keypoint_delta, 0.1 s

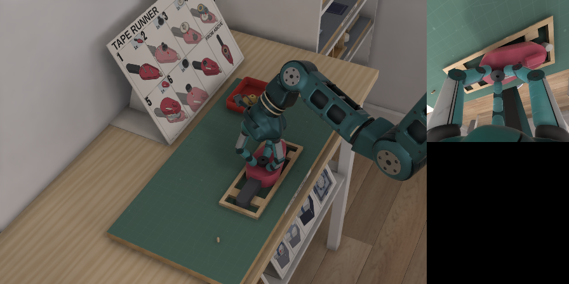R 80 1022 1032, 0 100 0, 99 0 11, 28, tips 0 -23 152, 19 11 152, -20 11 152. Camera 1098, -2 68 73, 100 3 0

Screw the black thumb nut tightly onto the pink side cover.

R500500501503500475494501524t500500501i501500500m499500501
